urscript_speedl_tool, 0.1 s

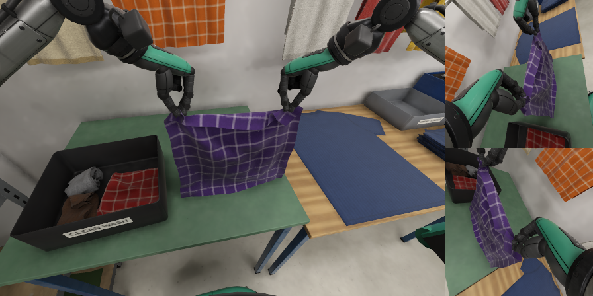R 166 232 385, 0 100 0, -77 0 63, 0, tips 17 40 125, 24 50 125, 7 49 126, -10 43 56, -22 42 51. L -89 212 335, 0 100 -1, -71 -1 -71, 0, tips 15 -35 124, 23 -48 124, 6 -47 125, -10 -43 56, -22 -42 51. Base. Head -12 43. Camera 1417, 0 70 71, 100 -1 0

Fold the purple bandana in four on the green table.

speedl(in_tool([-0.060, 0.071, 0.083, 0.00, 0.00, 0.00]), a=5) # right
rq_move(255) # right
set_thumb([0.000, 0.000, 0.000]) # right
set_index([0.000, 0.000, 0.000]) # right
set_middle([0.000, 0.000, 0.000]) # right
set_ring([0.000, 0.000, 0.000]) # right
set_little([0.000, 0.000, 0.000]) # right
speedl(in_tool([-0.082, -0.055, 0.084, 0.00, 0.00, 0.00]), a=5) # left
rq_move(255) # left
set_thumb([0.000, 0.000, 0.000]) # left
set_index([0.000, 0.000, 0.000]) # left
set_middle([0.000, 0.000, 0.000]) # left
set_ring([0.000, 0.000, 0.000]) # left
set_little([0.000, 0.000, 0.000]) # left
set_base([0.000, 0.000, 0.00])
set_head([0.00, 0.00])
